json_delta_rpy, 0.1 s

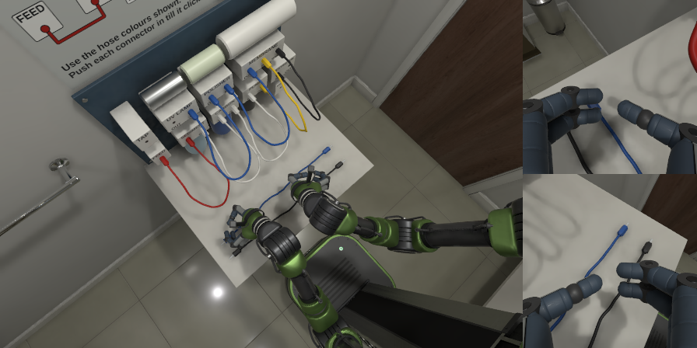R 501 -55 106, 31 -65 -69, -78 -59 20, 15, tips 0 -16 129, 12 15 131, -12 15 130. L 543 262 78, 41 55 -73, 79 -62 -3, 15, tips 0 17 130, 12 -16 131, -12 -15 130. Base. Camera 417 254 991, 20 -20 -96, -65 -76 2

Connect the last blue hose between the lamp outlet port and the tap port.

{"right": {"position": {"x": 10.1, "y": -18.5, "z": -12.3}, "rotation": {"roll": 0.1, "pitch": 0.3, "yaw": -2.6}}, "left": {"position": {"x": -0.8, "y": -4.3, "z": -7.1}, "rotation": {"roll": 1.4, "pitch": 1.5, "yaw": 2.2}}}
